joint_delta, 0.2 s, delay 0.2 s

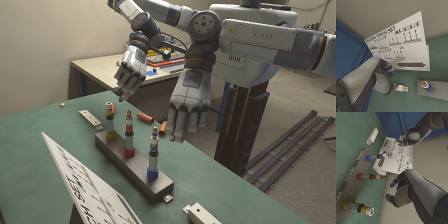R joints 108 34 -108 114 55 -47 17, 574 -36 224, 55 -19 -81, 34 94 1, 12, tips 15 28 124, 15 66 126, 7 43 74, -10 41 66, -22 39 59. L joints 99 44 -92 109 60 -96 96, 574 206 228, 1 0 -100, -84 -54 -1, 22, tips 15 -28 124, 24 -65 125, 6 -65 125, -10 -40 66, -21 -39 59. Torso joints 692. Base. Camera 879 488 502, -60 -64 -48, -75 66 7

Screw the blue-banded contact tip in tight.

R506652492398946535096500t500500500i501501500m500500500l500500500 L558354413379627386793501t500500500i500499501m500500500r500500499l500500500 B500500500
